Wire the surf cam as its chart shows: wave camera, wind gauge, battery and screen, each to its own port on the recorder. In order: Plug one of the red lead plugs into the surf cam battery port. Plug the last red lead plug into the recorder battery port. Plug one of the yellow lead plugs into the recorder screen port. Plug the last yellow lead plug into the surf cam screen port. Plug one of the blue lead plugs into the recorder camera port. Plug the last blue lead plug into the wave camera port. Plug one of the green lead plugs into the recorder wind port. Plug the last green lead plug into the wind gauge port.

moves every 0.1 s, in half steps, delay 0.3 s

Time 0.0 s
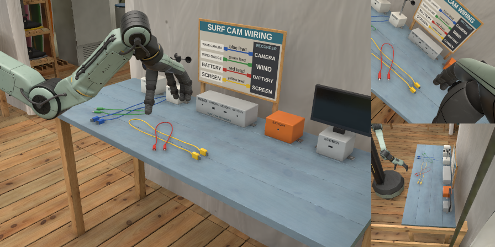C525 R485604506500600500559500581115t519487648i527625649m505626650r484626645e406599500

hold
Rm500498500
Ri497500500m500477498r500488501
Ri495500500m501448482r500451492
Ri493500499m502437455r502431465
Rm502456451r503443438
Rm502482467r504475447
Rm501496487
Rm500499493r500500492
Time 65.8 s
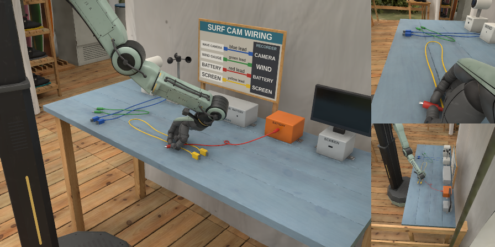C525 R487675567453587483467500594000t522542629i524567632m508553583r486549574e455584552

R509460504499514502500
R519466507499526506500i502493496m500501498r500501497
R528476512498538508500t501507497i502492496
R535484515500546509500t500506497i501493496m500501499r500502498
R538490514501550507500
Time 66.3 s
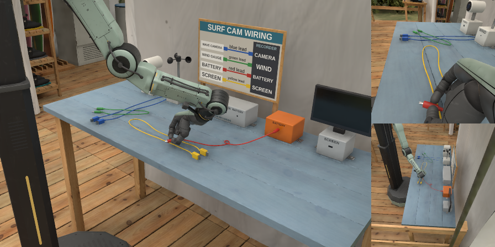C525 R488668567452587485471501596000t522542629i524567632m508553577r486550570e450586552

R538490514501550507500t501508497i501492496
R535490515501552507500t501509496i502491495
R535490515504552506500t501510495i502490494
R535492515504552506500t501511495i502489494
R535492515504552506500t501512494i502488493
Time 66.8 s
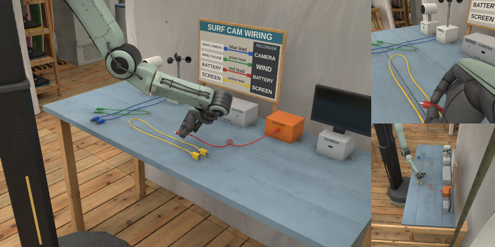C525 R497663572444582507514500599000t522542629i524567632m508554576r486552567e451586548

R535492515504552506500
R532492516504552504500
R531492518505552503500
R531494518504552502500
R530496517502552501500
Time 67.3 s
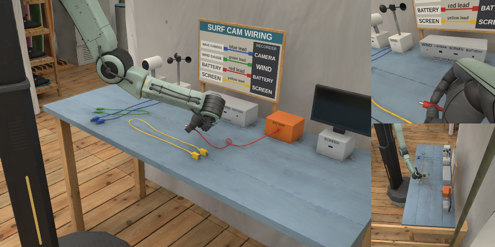C525 R507660578449578537559501581000t522542629i524567632m508554576r486552567e443589546

R529500519499552497500
R530504521496552496500
R530506521493552496500
R528506521490552497500
R528506521490550497500
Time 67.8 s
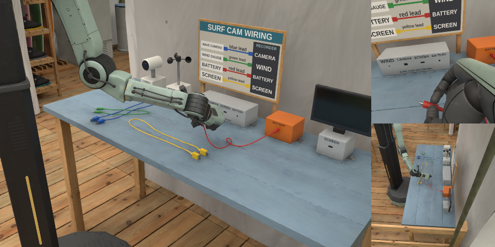C525 R517658583471576558590501543000t522542629i524567632m508554576r486552567e427595550

R526506520490548497500
R522504518492542498500
R519504516492534498500
R519502516492532498500
R517504515494530499500
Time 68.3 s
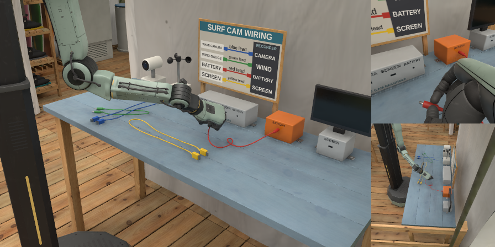C525 R526660589500581559600502497000t522542629i524567632m508554576r486552567e412597555

R517504515496528500500
R517502515496528500500
R518502513495530502500
R520504514495530502500
R521504517495530502500
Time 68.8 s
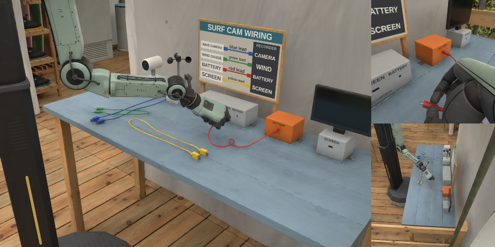C525 R532661592517584551595501467000t522542629i524567632m508554576r486552567e410597556

R522502518494532504500
R527504522496532504500
R535508529496528503500
R537510534497520501500
R533508537497510501500
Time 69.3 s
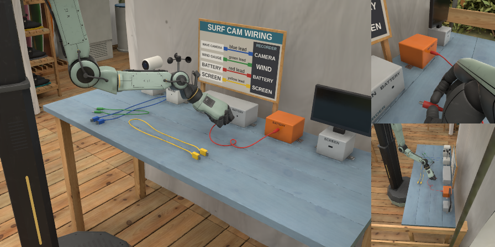C525 R538662596528587540581500442000t522542629i524567632m508554576r486552567e416597559

R526506529
R516502517t501511495i502489494
R507500508t501510495i502490494
R503500504t500506497i501493496m500500499
Ri501494496
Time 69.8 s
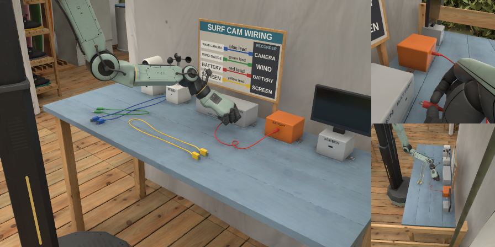C525 R548665604533588533571500430000t522542629i524567632m508554576r486552567e430593568

hold
hold
R503500504
R506498510502502501500
R510498512
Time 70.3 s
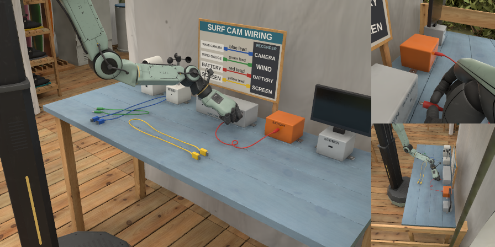C525 R549665606533588533571500430000t522542629i524567632m508554575r486552567e431593569

R508500511
R509500509
R508500506
R506498505
R504498506
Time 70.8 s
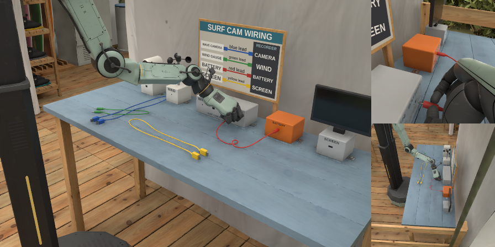C525 R550665608533588534571501429000t522542629i524567632m508554575r486552567e434592570

R504498506
Ri501492496
Rt502508496i502491495
Rt502509496i502490495
Rt502510495i502489494
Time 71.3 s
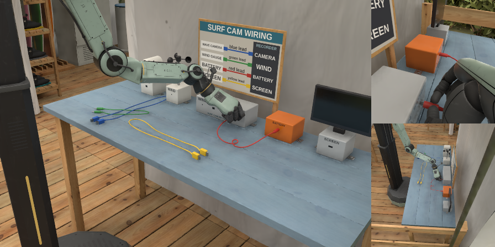C525 R552665609533588534570501429000t521542629i524567632m508554575r486552567e436591571

Rt502511495i502488493
R503498504t503515492i504485490m500500501
R504498506t503517491i504483489
R504498509
R506496510
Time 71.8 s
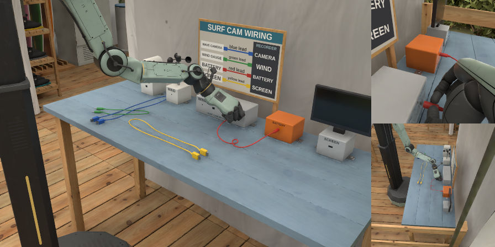C525 R552665609533588534571501429000t521542629i524567632m508554575r486552567e436591571

R507496513
R507496513
R509496513
R510496516
R510496516
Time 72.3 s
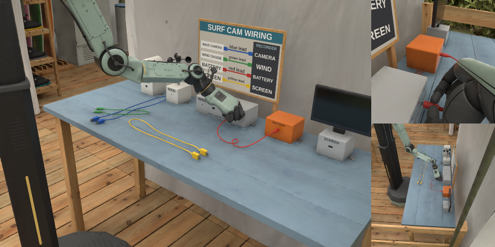C525 R552665610533588533570501429000t521542629i524567632m508554576r486552567e436591572

hold
hold
hold
hold
R507498513
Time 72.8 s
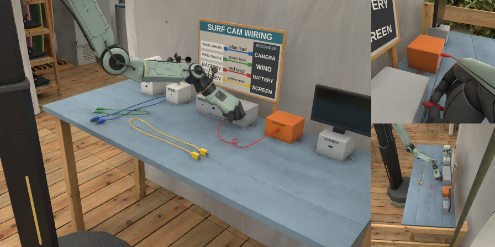C525 R553665611533588533570501429000t520543628i524567632m508554576r486552567e437590573

hold
R506498514
R506498514
R509498513
R510498512
hold
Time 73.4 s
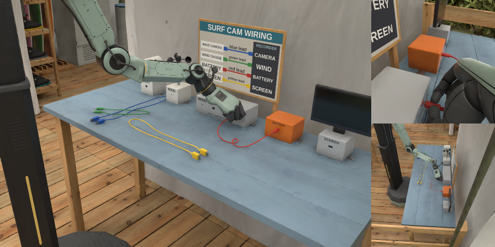C525 R553665611533588533570501429000t520543628i524567632m508554576r486552567e438590573

R507496513
hold
Rt506516492
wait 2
R504498506
R500500500
R498500499
R496500498
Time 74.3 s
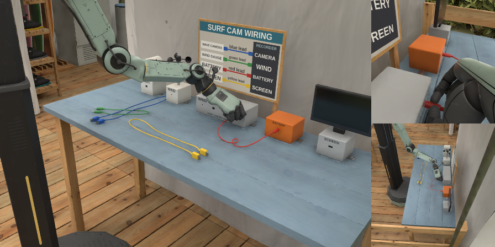C525 R553665612533588533570501429000t520543628i524567632m508554576r486552567e438590573

hold
hold
hold
Rt503508496i502491494
Rt499500500i500499500
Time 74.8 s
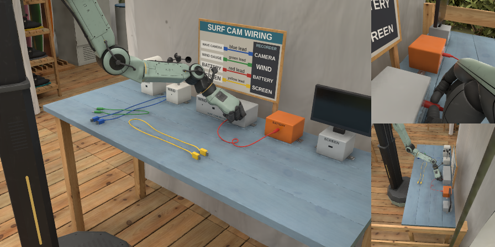C525 R553665611533588534571501429000t521543629i524567632m508554576r486552567e437590573

Rt500499500i500501500
Rt500499500
Rt500499500i500501500
Rt500498500i500501500
Rt500495500i499506500m500500501r500500501
Rt501494500i499510499m500499506r500498505
Rt501497500i499507498m500500507r500496508
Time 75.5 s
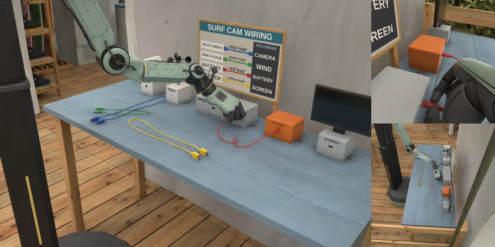C525 R553665611533588534571501429001t521541629i524568632m508554576r486552567e437590573

Rt501500500i500502499m500500507r500497508
Ri500498500m499500507r500499506
Rm499499506r500500504
Ri500499500r500500503
hold
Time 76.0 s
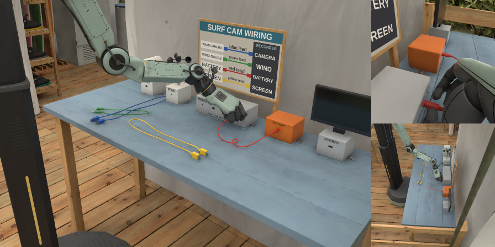C525 R553665611533588534571501429009t522537629i523577631m508553584r486548576e437590573

hold
R496496496t500502500i501496500
R488492488t500504500i501494500
R478488476
R469482464501504498500t500503500
R458482454503514495500t500502500
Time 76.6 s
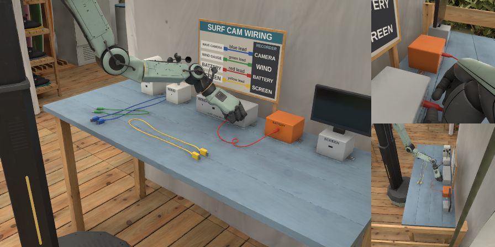C525 R552665611533588534571501429007t522538629i524575631m508552589r486548579e437590572

R456484454505520494500t500502500
R472492471504516496500t500501499i500497499
R492498489t500501500i500499500
Rt500501500
Ri500501500
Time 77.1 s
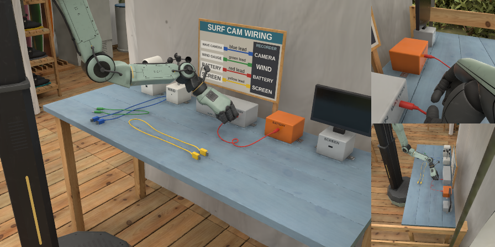C525 R543660601538586533564500423000t522542629i525570631m507552589r486548579e424595565

hold
hold
hold
R500498500e498510499
Re496522498
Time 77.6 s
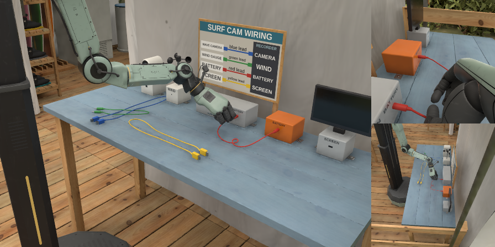C525 R542660599540586532562501421000t522543629i525569631m507552589r486548579e423595565

Re495530497
Re495532497
Re496534498
Re496534498
Re498530499
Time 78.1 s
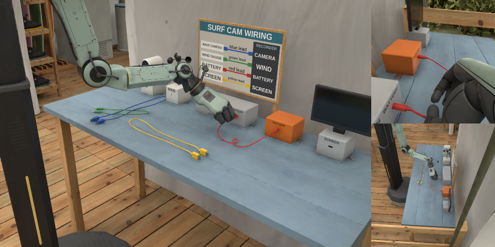C525 R542660599540586532562500421000t522543629i525569631m507552589r486548579e422599564

R500502500e498520499
Re500510500
hold
hold
hold
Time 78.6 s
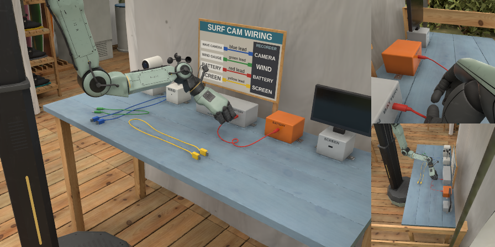C525 R542660599540586532562501421000t522543629i525569631m507552589r486548579e421607564

R479500479504522493500
R457498456508546484500
R446500446510556480500
R448500447508558479500
R451502451504560482500
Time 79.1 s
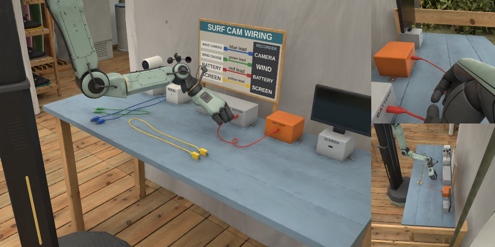C525 R539660596546584528552500415000t522543629i525569631m507552589r486548579e420608563

R452506452500560487500
R453506450499562493500
R454510448501562503500
R457512447502562510500
R457514447503562513500
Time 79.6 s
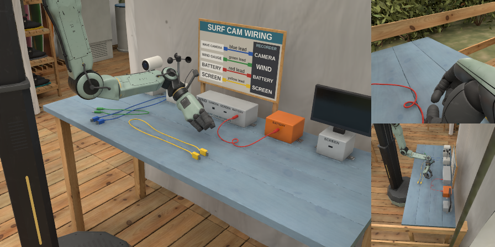C525 R526660580568573499499500400000t522544629i525569631m507552589r486548579e414609562

R459512448505560513500
R463510453505556512500
R473508464504544509500
R481506475503528508500
R491502487502514505500
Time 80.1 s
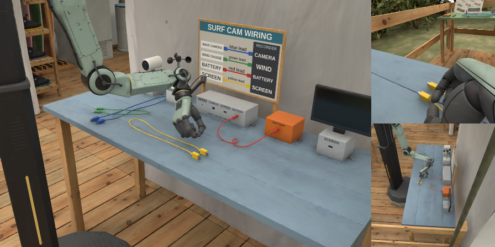C525 R514663565552579467446501416000t522544629i525569631m507552589r486548579e424607567

hold
hold
R507504490501502503500
R517506479504506504500
R524508470508508506500
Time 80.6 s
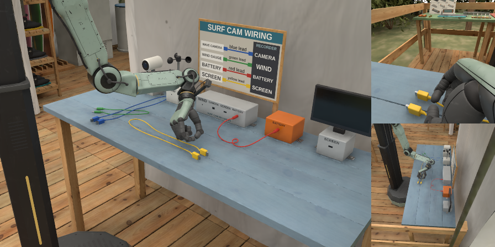C525 R510664560542581460431500427000t522544629i525569631m507552589r486548579e429605568

R529510465509508509500
R521516472507506508500
R511516487
R502516496502500501500
R500512500
